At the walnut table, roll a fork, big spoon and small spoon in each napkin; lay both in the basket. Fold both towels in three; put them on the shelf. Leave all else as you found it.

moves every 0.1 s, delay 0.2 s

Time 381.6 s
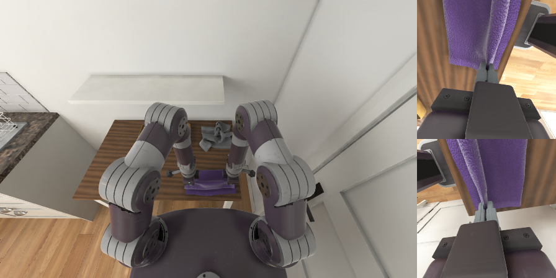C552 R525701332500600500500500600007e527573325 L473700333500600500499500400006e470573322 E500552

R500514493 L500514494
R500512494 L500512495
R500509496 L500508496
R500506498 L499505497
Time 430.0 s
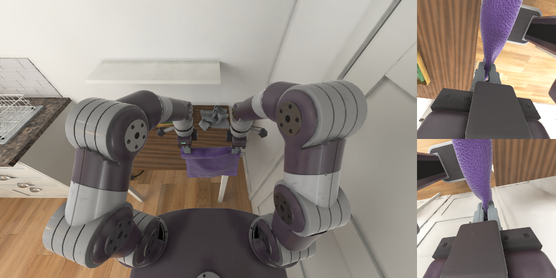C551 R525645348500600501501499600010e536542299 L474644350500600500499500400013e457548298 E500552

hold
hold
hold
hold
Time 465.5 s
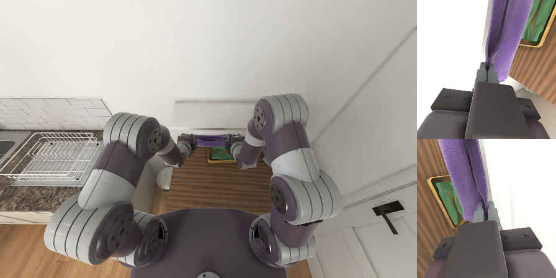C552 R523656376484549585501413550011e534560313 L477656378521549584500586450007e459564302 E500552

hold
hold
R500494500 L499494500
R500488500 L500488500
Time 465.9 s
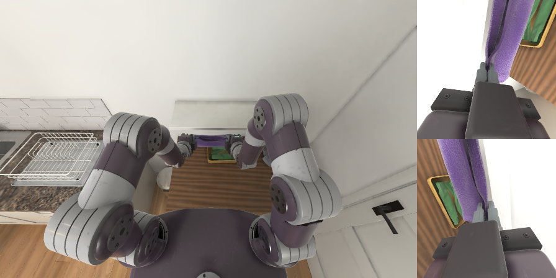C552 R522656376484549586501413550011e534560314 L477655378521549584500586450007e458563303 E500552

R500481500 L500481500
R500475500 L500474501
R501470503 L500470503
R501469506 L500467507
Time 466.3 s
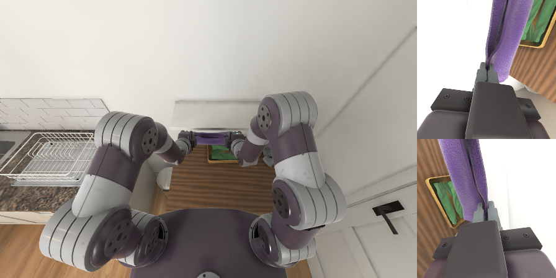C552 R522651376484549586501413550011e535556310 L477649378521549584500586450007e457560300 E500552

R500469511500500499500 L499468512500499501500
R500471516499501499500e502491488 L499471516e498485496
R500474520e503491488 L500473520499499501500
R501476523499501499500e502495493 L500477523
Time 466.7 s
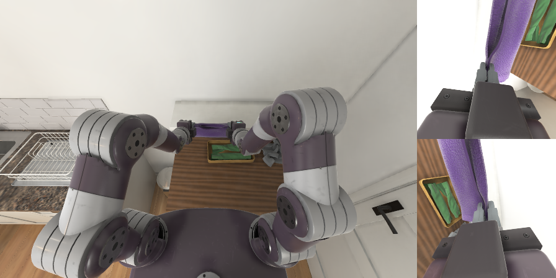C552 R522638381485549586500413550011e537548301 L477636383520549585500586450007e456553294 E500552

R501480525e501497502 L500481526499499501500e499499502
R500484528499501500500e500498504 L500485528e501500513
R500490530e499505514 L499491530499498500500e501500511
R501495532500501499500e500504510 L499495532499498500500e503507522
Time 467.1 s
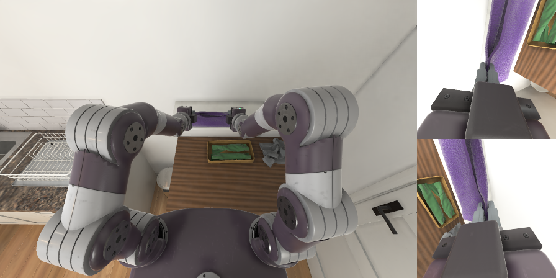C552 R523629392486551585500414552011e538546299 L477627394519551584499586448007e455551294 E500552

R501497533500501499500e498510521 L500497533499499501500e502504514
R500498533499501499500e499506513 L500499534e503511525
R500499533e498513523 L499499534500499501500e502507516
R501500533500501500500e499509515 L499500533500498501500e503515526
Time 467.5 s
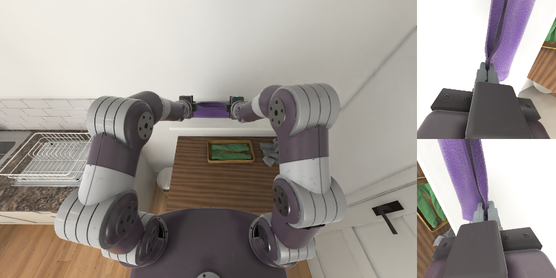C552 R523627406487553584500415553011e537549305 L477625408517553583499585447007e456554303 E500552

R501500533500501500500 L500500533
R501502533500501499500 L500503533499499500500
R501505533500501499500 L499505532499499501500
R500507531499501500500 L499507531499499501500
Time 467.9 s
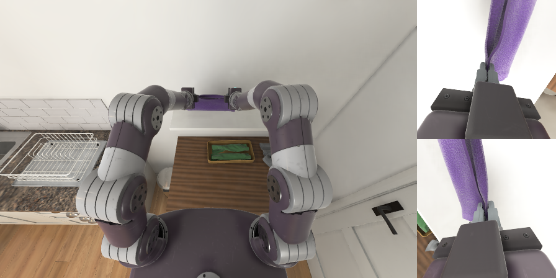C552 R523628421489554583500416554011e537555315 L477626423515553583500584446007e458560314 E500552

R500508528 L499508528
R501509524500501500500 L498509524500499500500e501527521
R501507516 L498507516500499500500e500523516
R500504509 L499504509e500516511
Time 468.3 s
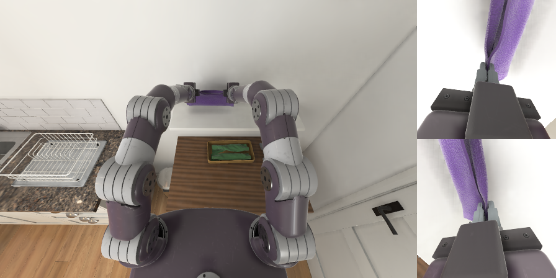C552 R523631435490556583501417556011e536564324 L477629437514555582499583444007e459569324 E500552

R500501503 L500501503e500509506
hold
hold
hold
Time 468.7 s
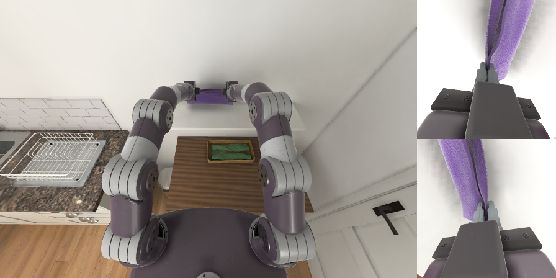C552 R523632439490555583501417556011e536569328 L477631441513555582500583444007e459575328 E500552

R500499499
L499499499
hold
hold
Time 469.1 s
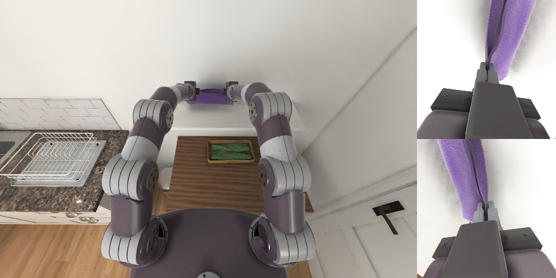C552 R523633439490555583501417556011e536570329 L477631441513555582500583444007e459575329 E500552

hold
hold
hold
R500501498 L499501498
R500504497499500499500 L499504497499500500500
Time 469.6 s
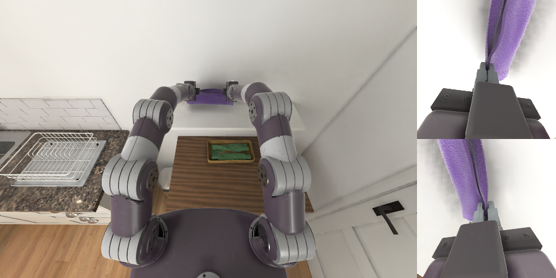C552 R523632439490555583501417556011e536570329 L477631441513555582500583444007e459575329 E500552

R500507496 L499508495
R500510494499500500500 L499510494499500500500
R500512492499500500500 L499512492
R500512491 L499513491499500501500
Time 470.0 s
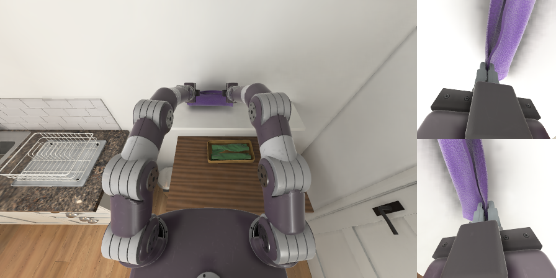C552 R523635438490556582500418557011e536570329 L477634440513556582500583444007e459575329 E500552

R500513489499500500500 L499512489498500500500
R500512488499500500500 L499511488
R500511487 L499511487499500500500
R500511487 L500511487
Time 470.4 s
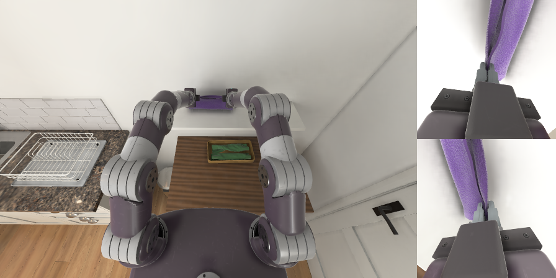C552 R523641435490557581500418558011e535571329 L477639437513557581500582442007e459576328 E500552

R500510487499500500500 L500511486
R500510487 L499511486499500500500
R500510486 L499510487
R500511486499500500500 L499510486499500500500
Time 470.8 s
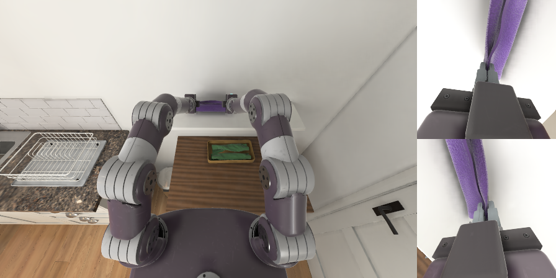C552 R523646430490558581500419558011e535570328 L477645432514558581500581442007e459575327 E500552

R500510486 L500510486499500500500
R500510486499499500500 L500511486
R500510486 L500510486498500500500
R500510486499500500500 L500509485
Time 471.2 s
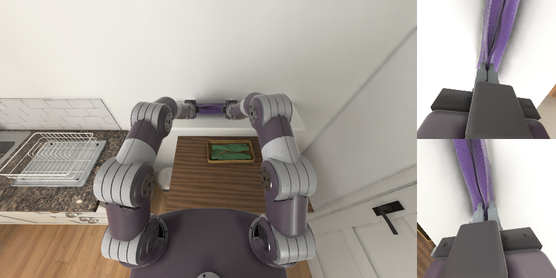C552 R523651424490559580500420559011e535569327 L477650426514558580500581441007e459574325 E500552

R500510485 L500509485
R500510485498500500500 L499509486499501500500
R500509487 L499509487498501500500
R500507489499500500500 L500508488
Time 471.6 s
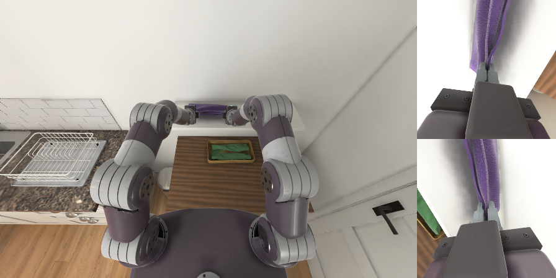C552 R523656418489560579500420560011e535569326 L477654420514560579500580440007e459574323 E500552

R500505492 L500506491
R500504494499500500500 L500502494
R500501496 L500501496499500500500
hold
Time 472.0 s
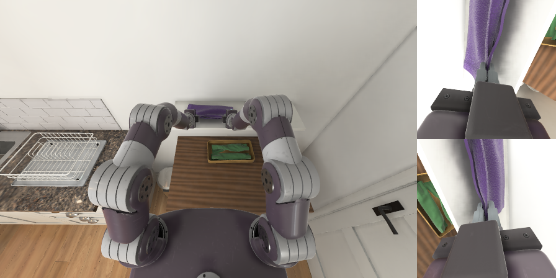C552 R523659414489561578500421562011e535569326 L477658417515561578499579439007e459574323 E500552

hold
hold
R500500498 L500500497
L500500495
R500500497 L500501493
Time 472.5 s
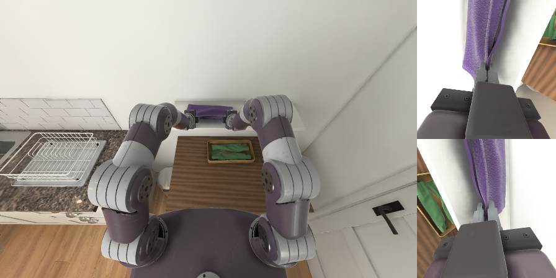C552 R523660414489562578500422562011e535569325 L477658416515561578499579438007e459574322 E500552

R500501497501500501500 L500502492
R500501497 L500502492
R501500497500500500510 L500501492500500500508
R501498499500500500504 L500499495
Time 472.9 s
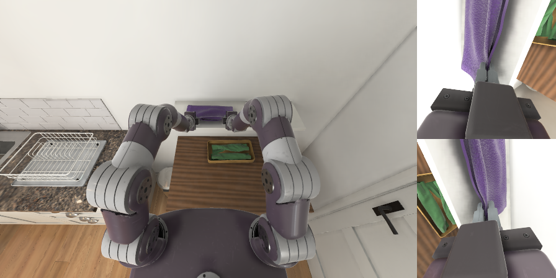C552 R523660413489561578500421561011e535570326 L477659414515561578499579438007e460573322 E500552

R500497500500500500506 L500497499500500500513
R500496500 L500495501
R500495499500500500506 L500498498499500500506
R500496497 L500497496
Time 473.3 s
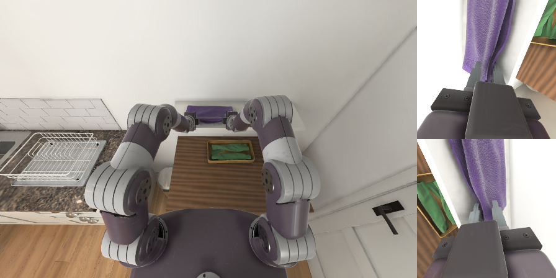C552 R523660413489561578500421562027e535570325 L477658413515560578499579439027e460573321 E500552

R499497493 L500498491
R499497488 L500498487
R500497485 L500498486500500499500
R500498484 L500498485
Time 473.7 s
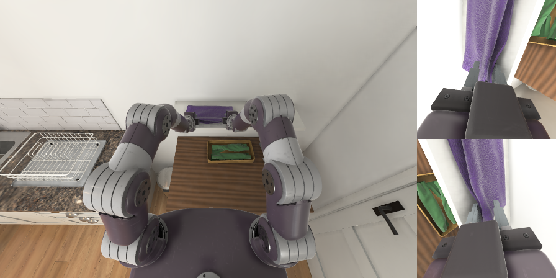C552 R523659412489561578500421562032e535568324 L477657411515561578499579438032e459571320 E500552

R500499485500500500503 L500498485500500500503
R500498484 L500497484
R499497481500499501507 L500496481500501500505
R499494476 L500494476500501499500
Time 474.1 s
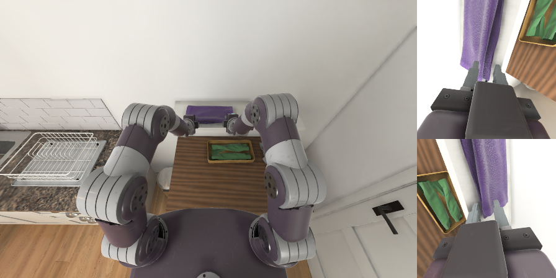C552 R523658406489561578500421561035e535566322 L477657405515561578500579438035e459569317 E500552

R500492472500499500504 L500492472500501499503
R500492471 L500491472
R499492474500500501500 L500492474
R499494481 L500494481
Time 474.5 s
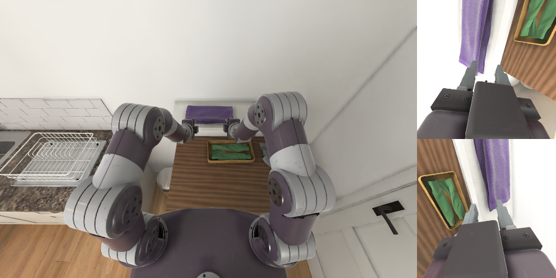C552 R523656395487561578500421561043e535561316 L477654395517561578500579439043e459564311 E500552

R500496488 L500497488499501499500
R500498495500499500500 L500499494
R500499499500499500503 L500499498500500500503
hold
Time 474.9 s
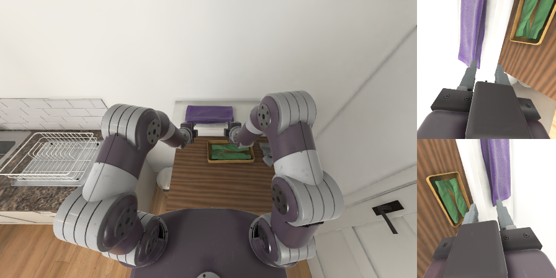C552 R523654389487561578501421561043e535557312 L477653388518561577500579438043e458560306 E500552

hold
hold
R500499498
hold
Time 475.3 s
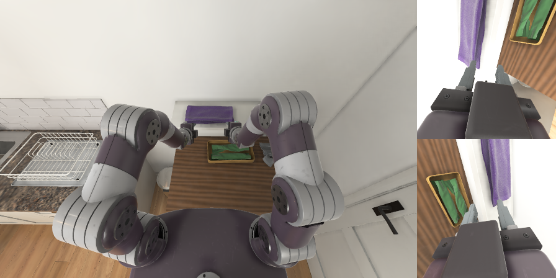C552 R523654388486561578501421561046e536557311 L477653388517561577500579438046e458560305 E500552

hold
hold
B500496500
B499489500
B498480500
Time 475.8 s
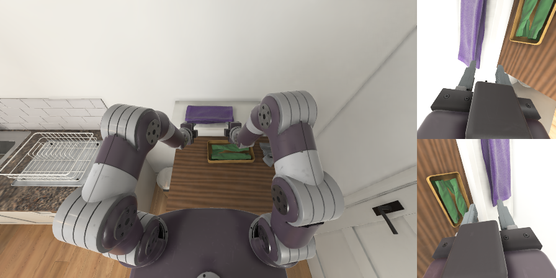C552 R523654388486561578500421561046e536557312 L477653388517561577500579438046e458560305 E500552

B498472500
B497465500
B497458500
B496452500
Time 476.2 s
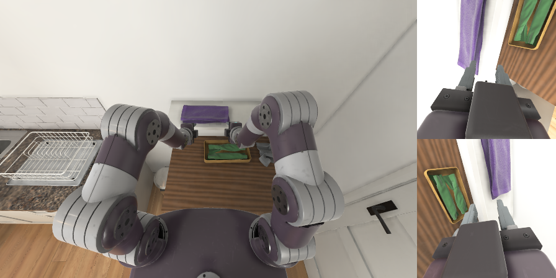C552 R524654388487561578500421561046e536557312 L478653388518561577500579438046e458560305 E500552

B496446500
B495442500
B495438500
B495435500
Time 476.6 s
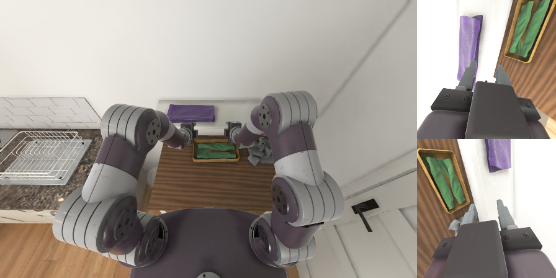C552 R523654388486561578500421561046e533557312 L477653388518561577500579438046e456560305 E500552

L502498499 B495433500
B495432501
B495432501
B495433500
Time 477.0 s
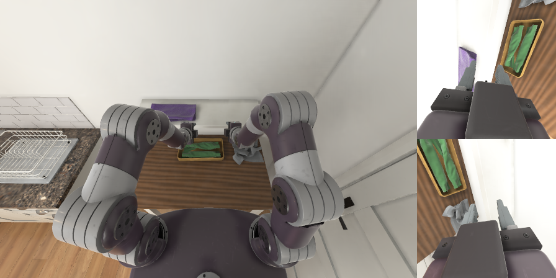C552 R523654388486561578501421561046e532557312 L477652388517561577500579438046e454560305 E500552

B495434500
B495437500
B495441500
B495446500
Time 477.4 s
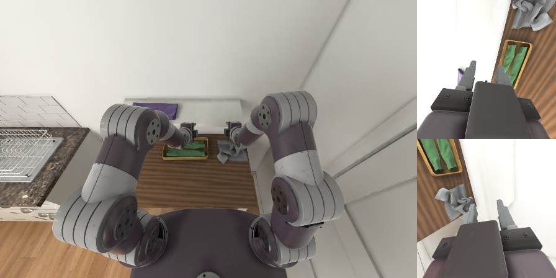C552 R522654388486561578501421561046e532557312 L477652388517561577500579438046e454560305 E500552

B496451500
B497457500
B497464500
B497472500
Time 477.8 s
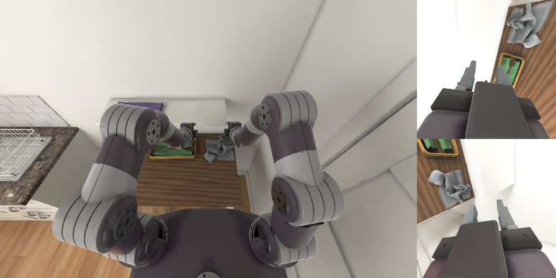C552 R522654388486561578501421561046e532557312 L476652388517561577499579438046e454560305 E500552

B498479500
B499487500
hold
hold
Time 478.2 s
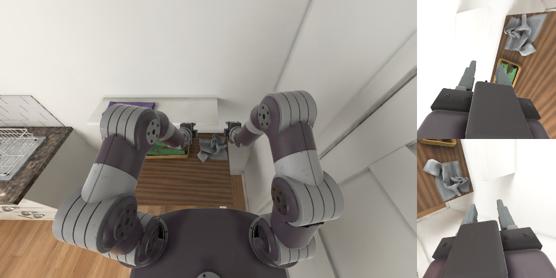C552 R522654388486561578501421561046e533557312 L476652388517561577500579438046e456560305 E500552

hold
R499500499 L499501499
R502505498e501506500 L502504498e500506500
R502511498e500512500 L502510498e500512500
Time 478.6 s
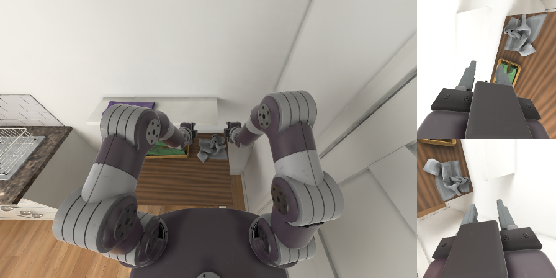C552 R523654388486561578500421561046e536557311 L477653388517561577500579438046e459560305 E500552

R501516499e500517500 L501516499e500517500
R500521499e500521502 L500521499e500521502
R499524499e500524503 L499524499e501524503
R499523499e500523502 L499523499e500523502
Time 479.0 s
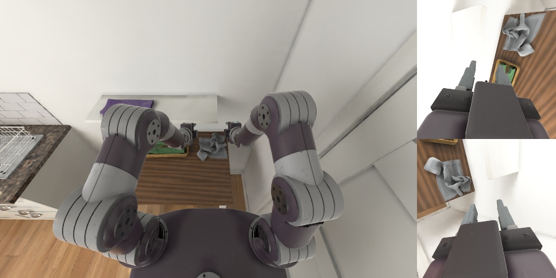C552 R522654388486561578501421561046e535556312 L476653388517561577500579438046e458559305 E500552

R500521499e500522501 L500520499e500522500
R500521498e500522501 L500520498e500522500
R500520498e500522500 L500521498e500522501
R500519499e500521500 L500520499e500522501
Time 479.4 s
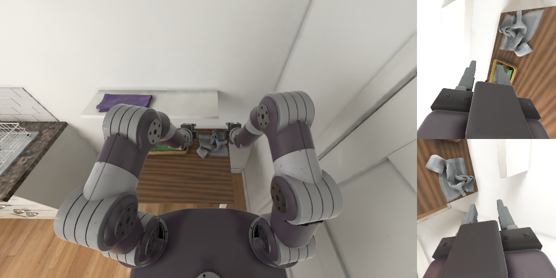C552 R523655388486561578501421561046e536557313 L477654388517561577500579438046e458560306 E500552

R500520499e500521500 L500520499e500521500
R500520499e500521500 L500520499e500521500
R500520499e500521500 L500520499e500521501
R500519499e500521500 L500519499e500521500
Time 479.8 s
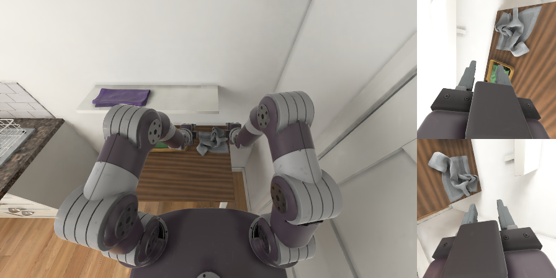C552 R523656388486561578501421561046e535557313 L477654388517561577500579438046e458560306 E500552

R500520499e500521500 L500520499e500521500
R500520498e500521500 L500520499e500521500
R500520498e500521500 L500520499e500521500
R500517499e500519499 L500517499e500519499
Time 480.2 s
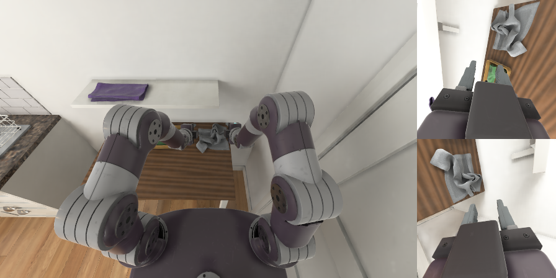C552 R523655388486561578501421561046e535557313 L477654388517561577500579438046e458560306 E500552

R500512499e501516496 L500512499e499516496
R500506499e501509497 L500506498
L500501498
hold
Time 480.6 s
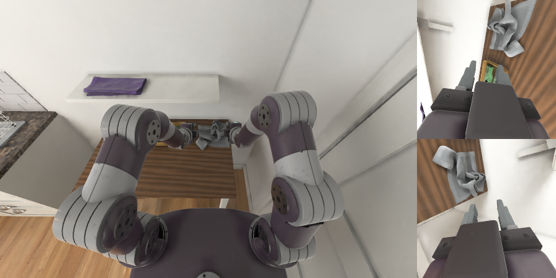C552 R523654388486561578501421561046e536556312 L477652388517561577500579438046e458559305 E500552

hold
hold
hold
R500504499498500500500 L500505499498500500497
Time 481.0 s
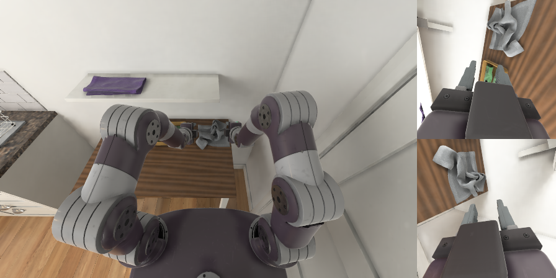C552 R523654388486561578501421561046e536557312 L477652388517561577500579438046e458560305 E500552

R501510500495501499503 L501511499495500500500
R502518502492501499500 L502520499491499501497
R502524503489501499500 L502527499488499501500
R503529505487502498500 L503531500486499502497
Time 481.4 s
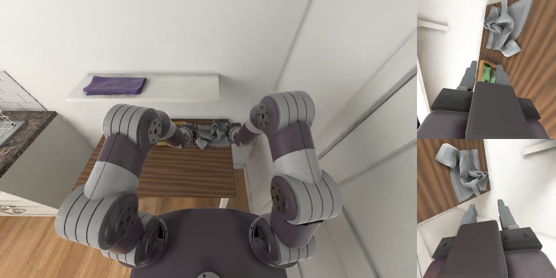C552 R523657389487565575500424565049e535558313 L477656388517565574500575434040e458561307 E500552

R503531506486502498504 L503532501484499502500
R502530507486501498500 L504532502483499502497
R502529508486501498500 L503529503484498502500
R502528510487501498500e499512510 L504528505485498502497e508519526
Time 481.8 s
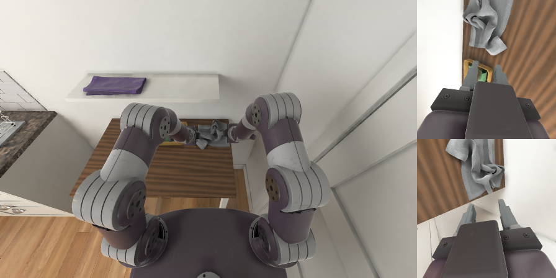C552 R524670391490579561501439579053e535564320 L478670389514580558499558419034e461567314 E500552

R503527512488502498500 L506528506486499502500e509522526
R503527514488501498500 L508527508488498502497
R502526515489501499500 L509525509490496502500
R501522513492501499500 L508522509492494501497
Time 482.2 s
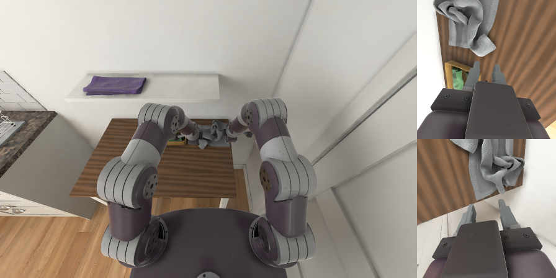C552 R525683397494590544501456590053e534574328 L481683391510592538500539408028e464575325 E500552

R501518511494500499500 L506518508494491500500
R501513509496500499500 L505514507496488500497
R501510507497500500500 L504511506497486500500
R500508506 L504509506498484500497
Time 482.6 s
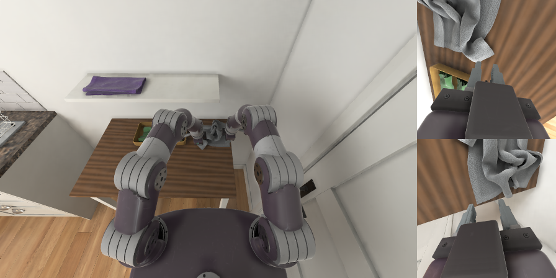C552 R525693403496595532501468595053e534588336 L484693396504596527512526404022e468589332 E500552

R500508506499500500500 L504509505499484500500
R500508506499500500500 L503508506499483500497
R500507506499500500500 L503508505499483500500
R500506506499500500500 L503508505499484500497
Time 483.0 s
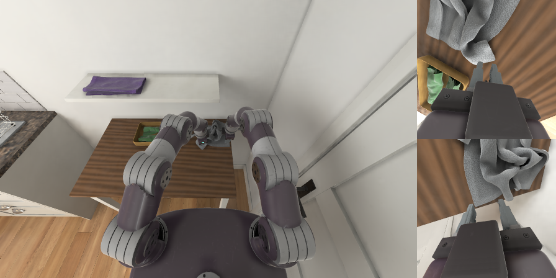C552 R526697406495596529501471596053e534592338 L486697398499597525532524408016e471594334 E500552

R501507505499500500500 L503508505499484500500
R501507504499500500500 L503507505499485500497
R500505504499500500500 L503506504499487500500
R500503503 L502504502499490500497
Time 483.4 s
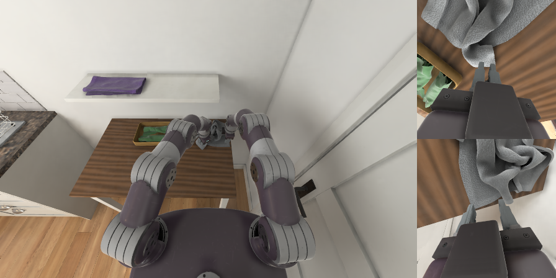C552 R526700408495596527501473596053e534598340 L487701401493597521554522419009e473602336 E500552

R500502502 L501502501500493500500
L500501500500497500497
hold
hold
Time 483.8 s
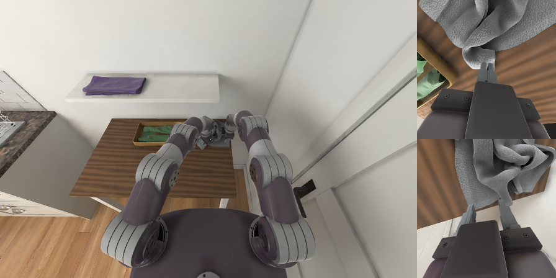C552 R526702410495596526501474596053e535602341 L488703402490598519565521427000e475608337 E500552

hold
R499501499 L500500499
R499503499 L500502499
R499505499 L500505499
R499508499499501499500 L500508499500500501500
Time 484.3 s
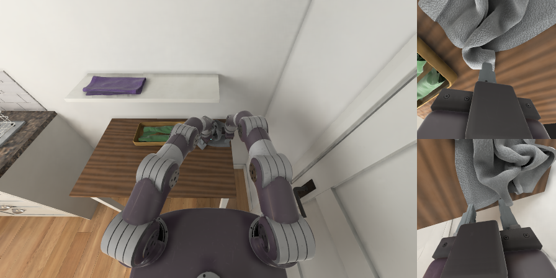C552 R526703410495596526501474596053e535602341 L488703403490598519565521427000e475609337 E500552

R499510498 L500510499
R498511498500500499500 L500510499
R498510499 L500509499
R499508499500500499500 L501508499
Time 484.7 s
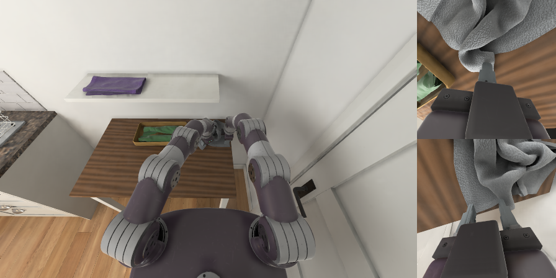C552 R526707410496597525501475597053e534606341 L488708403489598518565521427000e475613337 E500552

R499506498 L501506499
R499504499 L500504499
hold
hold
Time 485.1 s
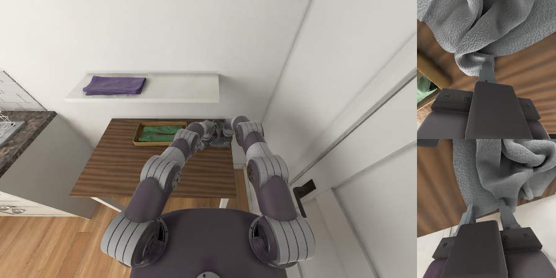C552 R525711410497597525501475597053e533610342 L489711403489598518565521427000e475617337 E500552

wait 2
L499500499
R500500499
R500501498 L499500498
R500501498
R500501499500501499500 L499501499
